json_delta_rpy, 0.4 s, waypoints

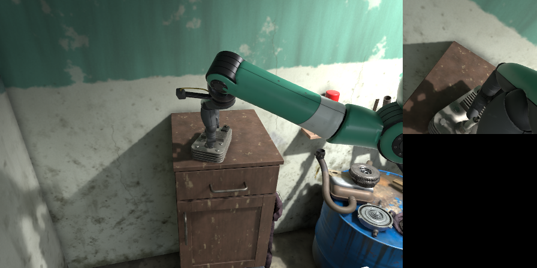R 407 343 854, 0 0 -100, 98 -19 0, 15, tips 23 34 153, 23 83 155, 9 55 84. Camera -306 542 1297, 84 -20 -50, -24 -97 0

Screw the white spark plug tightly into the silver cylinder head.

{"arm": {"position": {"x": 0.1, "y": 0.1, "z": 27.9}, "rotation": {"roll": 0.0, "pitch": 0.0, "yaw": 4.9}, "grip": 0.27, "thumb": {"thumb_x": -1.3, "thumb_y": -14.0, "thumb_z": 0.6}, "index": {"index_x": -1.5, "index_y": 13.1, "index_z": 0.1}, "middle": {"middle_x": 0.0, "middle_y": 0.1, "middle_z": 4.1}}}
